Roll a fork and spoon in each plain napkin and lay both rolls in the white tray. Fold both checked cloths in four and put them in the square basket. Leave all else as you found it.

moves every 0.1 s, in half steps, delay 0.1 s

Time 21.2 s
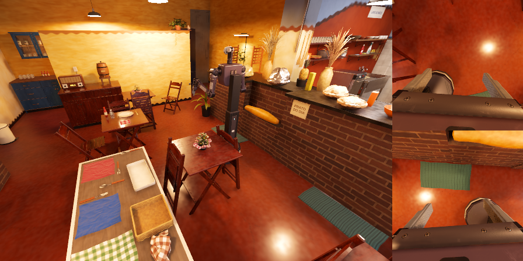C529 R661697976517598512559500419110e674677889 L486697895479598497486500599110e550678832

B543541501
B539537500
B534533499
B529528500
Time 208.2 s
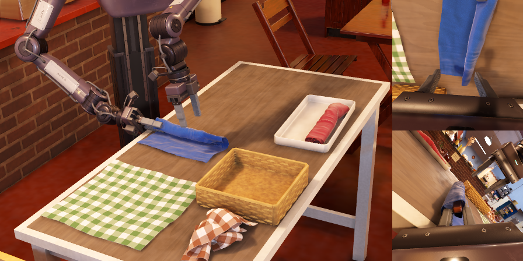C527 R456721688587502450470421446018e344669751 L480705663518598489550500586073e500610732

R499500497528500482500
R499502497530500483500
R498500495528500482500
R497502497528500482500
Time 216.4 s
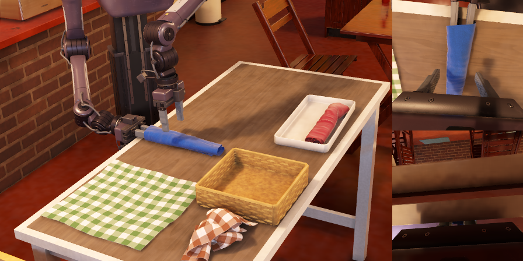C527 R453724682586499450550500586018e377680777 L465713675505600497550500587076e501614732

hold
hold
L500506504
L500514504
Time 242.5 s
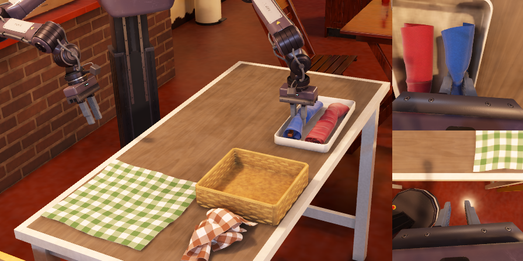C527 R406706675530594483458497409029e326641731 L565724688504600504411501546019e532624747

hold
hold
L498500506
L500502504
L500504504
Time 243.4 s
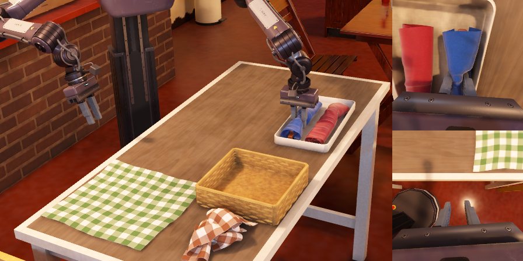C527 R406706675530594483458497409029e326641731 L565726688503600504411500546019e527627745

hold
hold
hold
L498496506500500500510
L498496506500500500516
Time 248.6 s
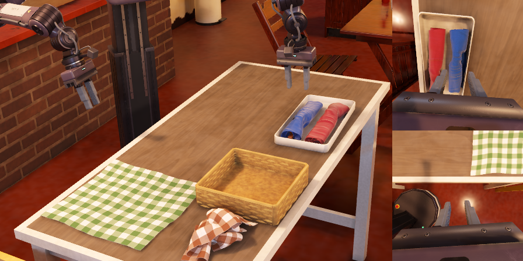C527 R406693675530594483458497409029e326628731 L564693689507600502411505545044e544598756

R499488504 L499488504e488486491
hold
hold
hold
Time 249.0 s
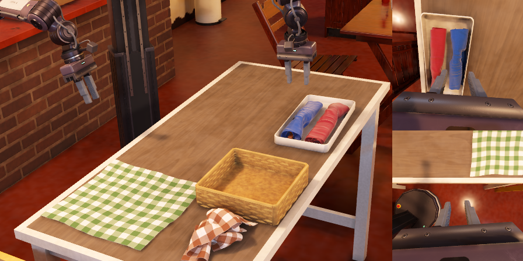C527 R406689675530594483458497409029e326624731 L564689689507600503411505545044e544593755

hold
hold
L493502502498504499500
L479512494498510499500
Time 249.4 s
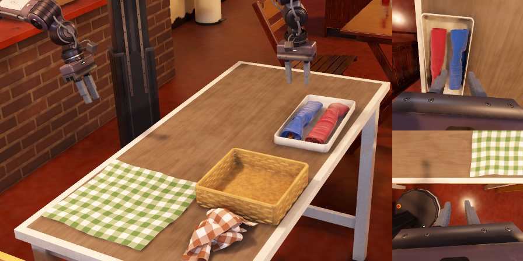C527 R406688675530594483458497409029e326624731 L564689689507600502411505546044e544593755

L460524487498520499500
L435536478497530501500e480530486
L414548473495538502500e478544485
L392556469491546501500e476550483
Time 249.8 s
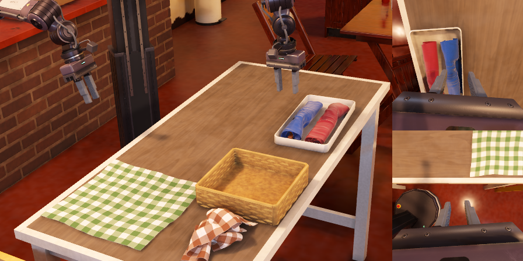C527 R406688675530594483458497409029e326624731 L553695684507600499421506561044e542596754

L370558465489552502500e471556487
L348554461484556503500e466562488
L328548463480558503500e462568493
L314536466475558504500e460574498
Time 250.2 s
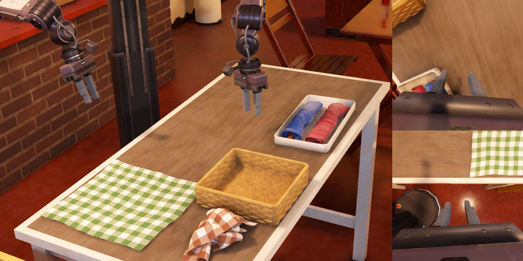C527 R406688675530594483458497409029e326624731 L522708676502599487451512587044e537608752

L309520468471552504500e456578503
L312500472469544503500e452580510
L324480476467536503500e448580519
L345462481467528503500e447580529
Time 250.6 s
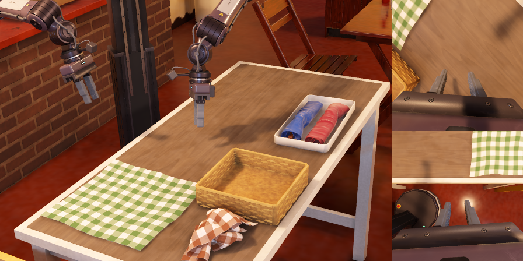C527 R406688675530594483458497409029e326624731 L480711669491594467486531594044e528625753

L375446486470516500500e445578535
L409440492475506497500e440576542
L446442502482496496500e440570548
L484450513492486493500e440562553
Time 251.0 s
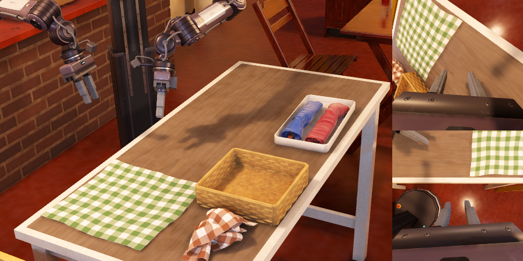C527 R406688675530594483458497409029e326624731 L455700666488586450495549587044e515643761

L516462527503480492500e441554557
L540476542513478494500e443546558
L554490556519480494500e445540557
L562504570525480496500e448532555
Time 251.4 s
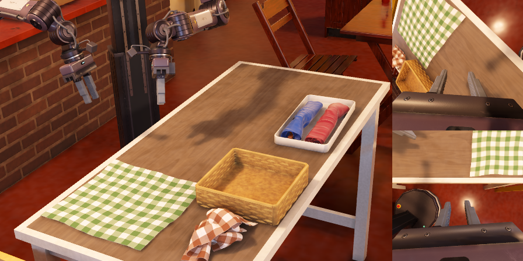C527 R406688675530594483458497409029e326624731 L459693673499589454485545588044e502655774

L562512580530480498500e448524553
L557516587534484500500e452516549
L550520589533486502500e459512542
L543520586530488505500e465508536
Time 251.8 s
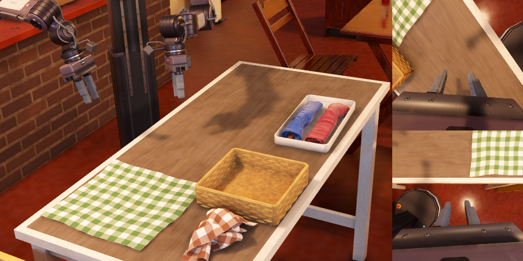C527 R406688675530594483458497409029e326624731 L473696691504597477473523593044e491661788

L536516577528490506500e472506530
L527512565524494505500
L517508551518496504500
L509504533510496502500
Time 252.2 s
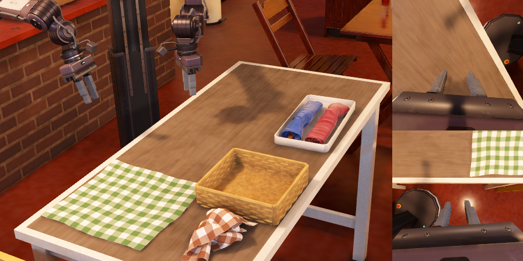C527 R406688675530594483458497409029e326624731 L480699707501600496466504594044e484663796

L505502517504498500500
L502500505502500501500
hold
hold
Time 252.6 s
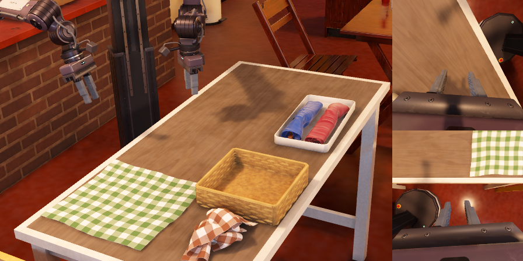C527 R406688675530594483458497409029e326624731 L481700710500600500465500594044e482663798

L501498503
R502500505499496502500
R505504508500490504500e509500486
R509508510501482509503e515498478 L501498503500500500497
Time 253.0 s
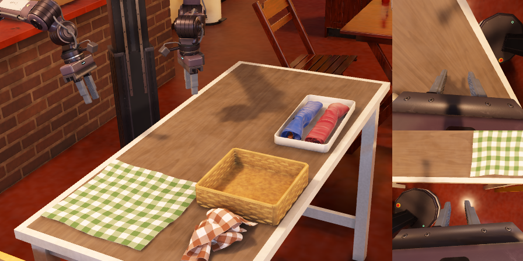C527 R406689675529594484460497409029e327624731 L481700710500600500465500594044e482663798

R510510512500476511500e521498472
R513512516501472513500e522500470 L502500501
R511514517501472513500e524500468
R512512515501472513500e525498467
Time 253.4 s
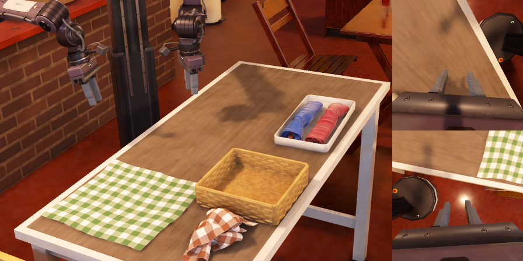C527 R408692677524597490478495403032e330624726 L481700709500600500465500594041e482663798

R512512515501470513500e527498467 L501498503
R512512515501470513500e529498468 L501498503498500499496
R512512515501472513500e531496469
R512512515501472513500e531496469 L501498503
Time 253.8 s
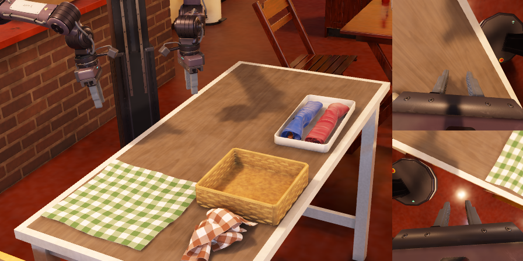C527 R411695680515599495501495400032e335623719 L481700709500600500465500594037e482663798

R512512515501470513500e533494469
R512512515501470513503e533490467
R512512515501472513500e534484466
R510510514500476513500e531484469 L501500503500500500497
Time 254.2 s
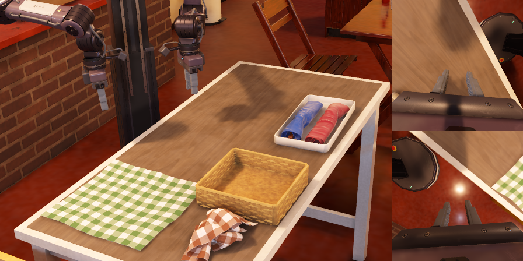C527 R413698683506600499524498403032e342621712 L481700709500600500465500594037e482663798

R507506509501482509500e525488477
R504504506500488504500e516492487 L501498503
hold
R500498504
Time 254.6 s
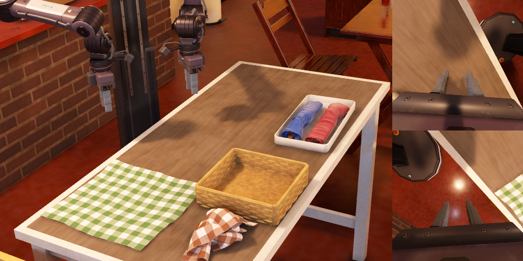C527 R414700684500600500535500406035e346618707 L481700709500600500465500594036e483663798

hold
hold
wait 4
L504498501
hold
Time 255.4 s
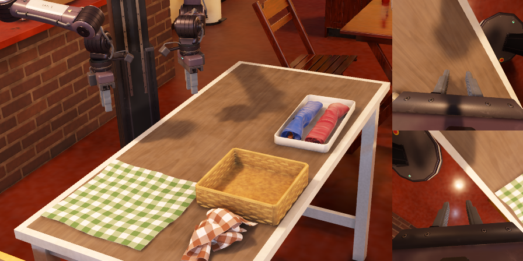C527 R414700684500600500535500406035e346618707 L481700709500600500465500594034e482663798

hold
hold
R503498503 B500499501
B502495503
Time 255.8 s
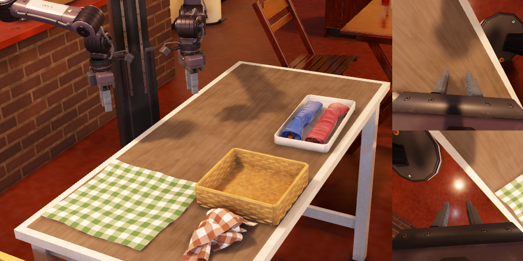C527 R414700684500600500535500406035e346618707 L481699709500600500465500594034e482663797

B504489507
R498500499 B507483510
L496500499 B509478514
B511473517
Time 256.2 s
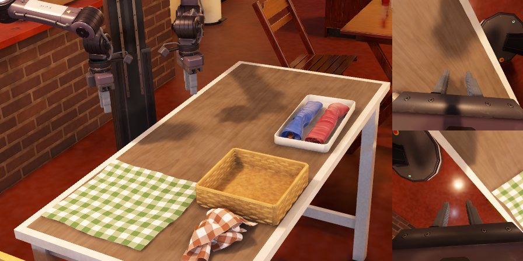C527 R413699680500600500538500407035e345618702 L480699707500600500462500593034e479663795

B512468520
B514464523
B517459526
B519455529
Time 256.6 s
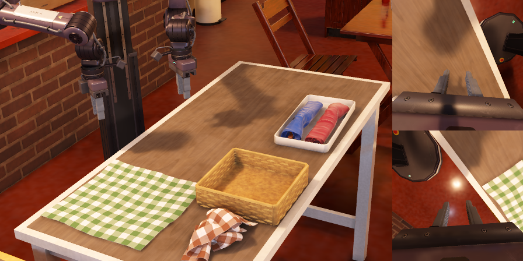C527 R410700668500600500544500410035e340618687 L474699699500600500456500590034e469663788

B520452531
B521449533
B522446535
B523443537
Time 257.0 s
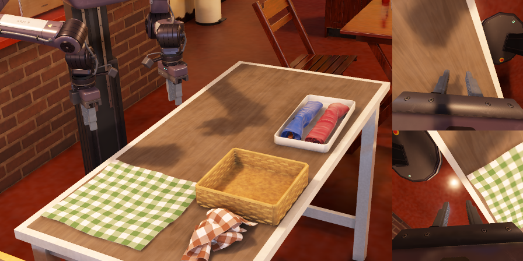C527 R406700650500600500552500415035e335618663 L467700687500600500448500585034e454663776

B524441538
B525440538
B526439539
B526439539
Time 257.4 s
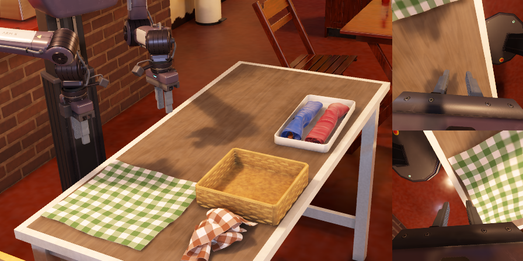C527 R404700632500600500561500420035e332618634 L460699675501600500439500579034e436663759

B526439540
B525440539
B525440538
B524442537
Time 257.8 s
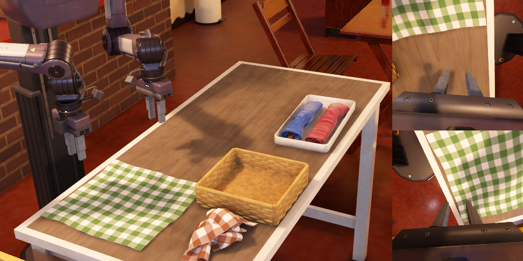C527 R404700606500600500571500430035e333618602 L454700656501600500429500570034e421663740

B524444537
B522447535
B521449532
B519452530
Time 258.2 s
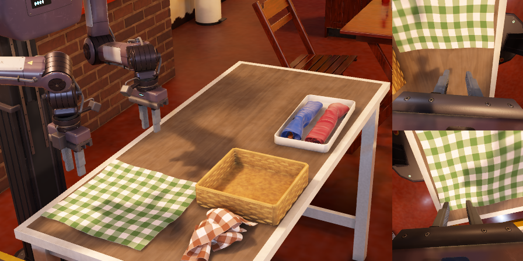C527 R407700588500600500578500437035e337618574 L452700643501600500422500563034e409663720

B518456528
B516461525
B514465523
B512470520
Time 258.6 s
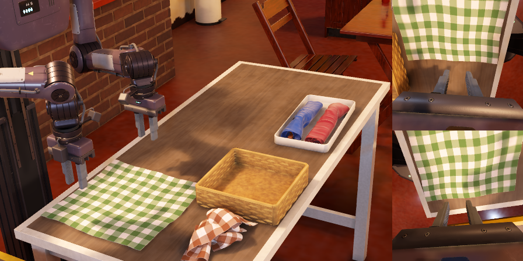C527 R411700570500600500583500444035e342618552 L450699629501600500417500555034e400663704

B510475516
B508480512
B506485510
B503490506
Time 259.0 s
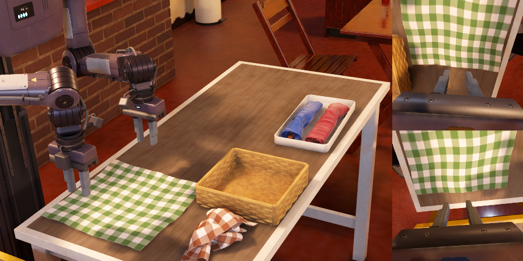C527 R413700562500600500586500449035e346618539 L450700623501600500414500551034e396663694

hold
hold
hold
hold
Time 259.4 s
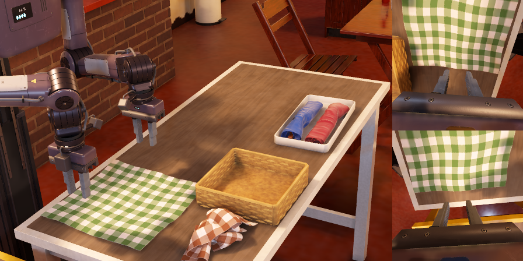C527 R413700561500600500586500449035e346618536 L450699622501600500414500551034e395663692

hold
hold
hold
hold
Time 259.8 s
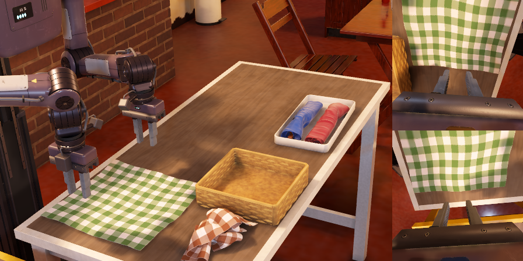C527 R414700561500600500586500449035e346618536 L450700622500600500414500551034e396663692

hold
R502516507e508500501 L502516505
R505534508e516498502 L504536508
R509552512e525498503 L507554511
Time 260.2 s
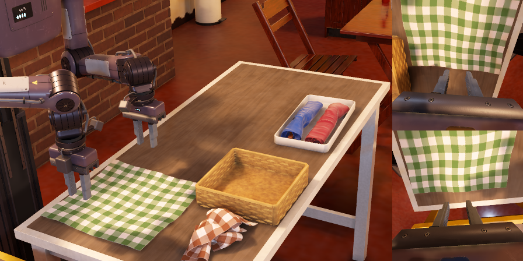C527 R414702561500600500586500449035e347618536 L450702622501600500414500551034e396663692

R508564514e527508508 L508566514
R508566514 L506568513
R506562513 L505564510
R505554510 L504554508
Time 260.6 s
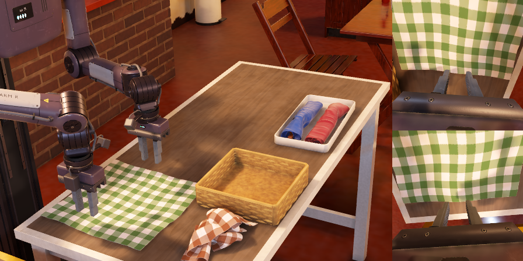C527 R416715563500600500586500449035e351620538 L452715624500600500414500551034e397664696

R502544505 L502544505
R501532503 L500534504
R499526502 L499526502
R499518504 L499516502
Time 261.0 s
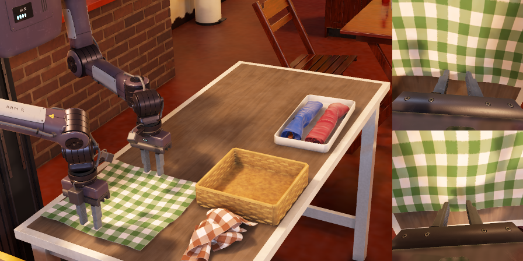C527 R417726564500600500586500449035e353624540 L452726625500600500414500551034e399664698

R499512504 L499512502
R499506502 L499506502
R499504502500500500497 L499504502
R499504502500500500509 L499504502499500502500
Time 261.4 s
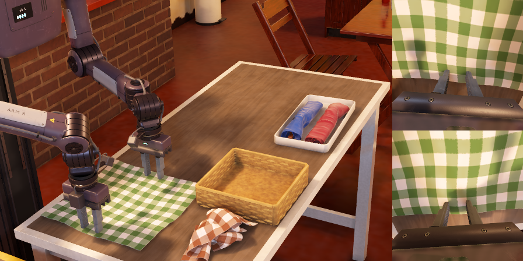C527 R417728564500600500586500449035e354626541 L452728625501600500414501551034e400664698

hold
hold
hold
hold
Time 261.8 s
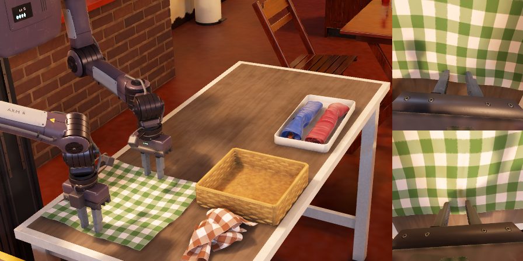C527 R417728564500600500586500449034e354626541 L452728625500600500414500551034e400664697

hold
hold
R497504501500500500495 L499504502500500500495
hold
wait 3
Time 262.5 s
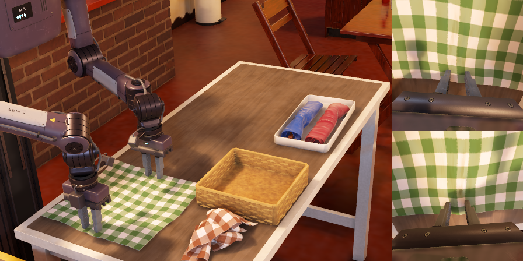C527 R417728564500600500586500449029e354626541 L452728625500600500414500551029e400664697

hold
R497504501500500500495 L499504502500500500495
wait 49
R497504501500500500495 L499504504500500500495
hold
hold
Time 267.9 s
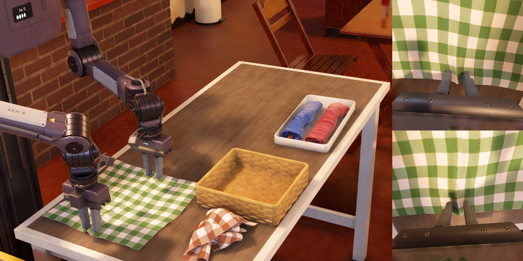C527 R417728564500600500586500449024e354626541 L453728625500600500414500551024e400664697

hold
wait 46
R497504501500500500495 L499504504500500500495
hold
R497504501500500500495 L499504504500500500495
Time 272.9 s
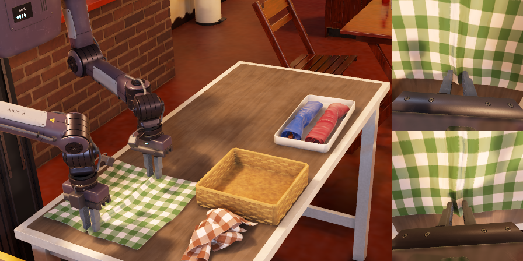C527 R417728564500600500586500449019e354626541 L453728625500600500414500551020e400664698

hold
L499504502500500500497
R497504501500500500497
hold
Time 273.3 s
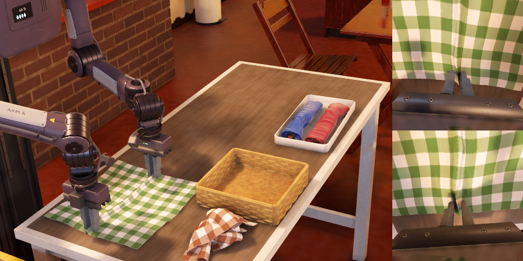C527 R417728564500600500586500449014e354626541 L453728625500600500414500551012e400664698

hold
R497504501500500500496
R497504501499500502509
R497504501499500502497 L499504504499500502497
R497504501500500500500 L499504504499500502497
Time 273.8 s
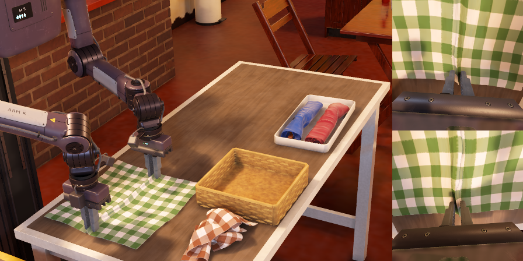C527 R417728564500600500586500449011e354626541 L453728625500600500414500551012e400664698

L499504502500500500497
R497504501500500500496 L499504504500500500504
R497504503500500500497
L497504503500500500497
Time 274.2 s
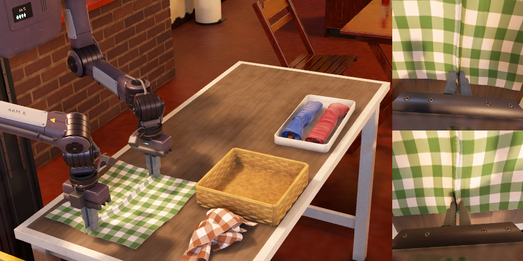C527 R417728564500600500586500449006e354626541 L453728625500600500414500551006e400664697

hold
R497504501500500500504
R497504501500500500504
hold
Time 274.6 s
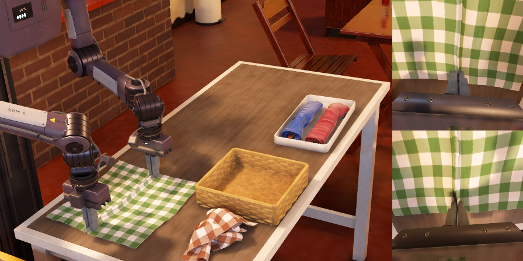C527 R417728564500600500586500449002e354626541 L453728625500600500414500551003e400664698

L499504502500500500504
hold
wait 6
R497494501 L499494504
R497482501 L499482504
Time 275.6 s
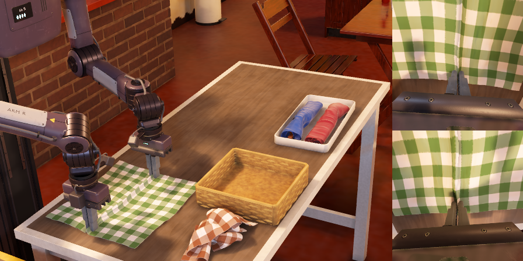C527 R417728564500600500586499449002e354626541 L453728625500600500414500551003e400664698

R497468501 L499468502
R497458501 L497458503
R497454501 L497456503
R499454502 L499456504
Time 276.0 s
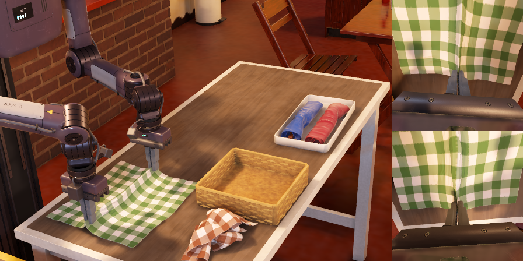C527 R417721564501600500586499449002e353623540 L452721625500600499414501551003e398664697

R501454503 L500454504
R502452501498500499500 L500452504499498497500
R502448501497500497500 L501448503
R501446503497498497500e502468488 L500446504499500497500
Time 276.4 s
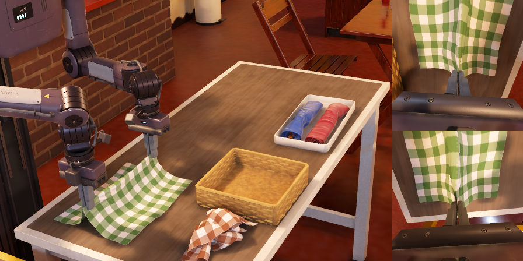C527 R417711564501600499586499449002e352620538 L452711625501600499413502550003e396664696

R501446503499498497500e509458486 L500446504499500497500
R503448503499498497500e509458486 L500450504499498497500
R506450507499498497500e510462489 L505452508498498495500
R514452509497500497500e517466494 L511454510
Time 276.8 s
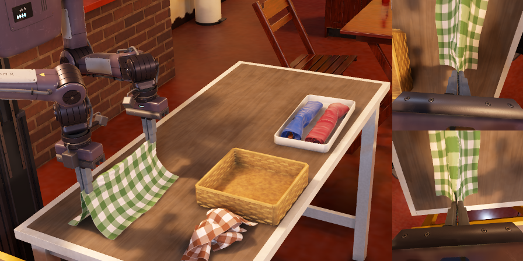C527 R418699564504600498587496451002e352612535 L453699625503600498413504549003e395663694

R522458515497500497500e529468498 L520460516498500495500
R528464521498500495500e535470502 L530464522498500495500
R535470526496500494500e542474507 L537468526498500495500
R539474527e548472509 L538474529498500495500
